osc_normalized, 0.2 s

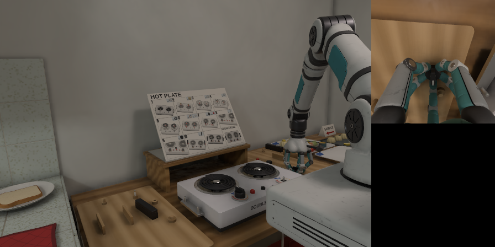R 527 -362 26, 0 0 -100, 75 66 0, 27, tips 0 -21 145, 20 -6 146, 12 17 146, -13 18 146, -20 -7 146. Base. Camera -159 554 446, 87 -47 -18, -48 -87 -5

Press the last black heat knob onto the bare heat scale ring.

[-0.014, 0.025, 0.154, 0.000, 0.000, 0.000, 0.85, 0.000, 0.000, 0.000, 0.000, 0.000, 0.000, 0.000, 0.000, 0.000, 0.000, 0.000, 0.000, 0.000, 0.000, 0.000, 0.000, 0.000, 0.000]
